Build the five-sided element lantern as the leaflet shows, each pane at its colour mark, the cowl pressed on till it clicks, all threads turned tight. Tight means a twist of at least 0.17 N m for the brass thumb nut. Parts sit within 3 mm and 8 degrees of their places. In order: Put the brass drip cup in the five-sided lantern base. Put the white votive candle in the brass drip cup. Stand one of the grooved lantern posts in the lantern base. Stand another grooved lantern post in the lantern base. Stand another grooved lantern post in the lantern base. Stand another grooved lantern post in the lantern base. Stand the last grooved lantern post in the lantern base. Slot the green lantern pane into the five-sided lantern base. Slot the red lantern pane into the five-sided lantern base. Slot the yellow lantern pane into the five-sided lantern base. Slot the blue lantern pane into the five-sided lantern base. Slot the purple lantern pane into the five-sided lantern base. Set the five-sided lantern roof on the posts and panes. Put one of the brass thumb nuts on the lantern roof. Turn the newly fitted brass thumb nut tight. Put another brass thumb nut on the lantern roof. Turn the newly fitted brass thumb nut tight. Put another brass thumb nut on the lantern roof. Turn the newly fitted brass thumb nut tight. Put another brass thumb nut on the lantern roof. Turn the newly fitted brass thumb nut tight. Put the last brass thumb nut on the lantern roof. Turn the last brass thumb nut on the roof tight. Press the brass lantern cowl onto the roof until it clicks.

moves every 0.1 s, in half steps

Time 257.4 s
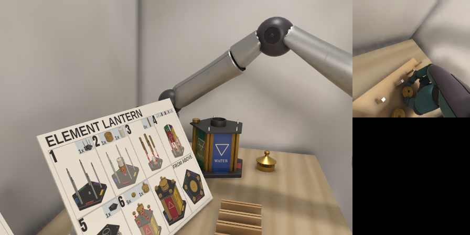C515 R491606520500600500488500599005t511533623i526562626m506544569r490540562l479539555e564504464

Rt507527489i496473487m500500497r500500497l500500498
Rt511531486i497468483m500500497l500500498
Ri503468485m500500497r500501497l500501498
R502482498t506528489i505474489m500500497l500501498
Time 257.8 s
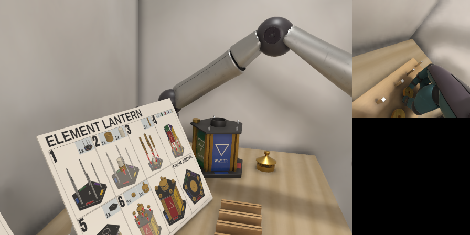C515 R491606520500600500488500599007t518531624i515563625m506544565r490540558l479540553e564504464

R502450498t502525490i504477491r500501498
R511410492500496500500t500522492i504479492m500501498r500501498l500501499
R525376482500494500500t500521493i504481493e550412490
R546360467500492500500t499520493i503481493r500501499l500501499
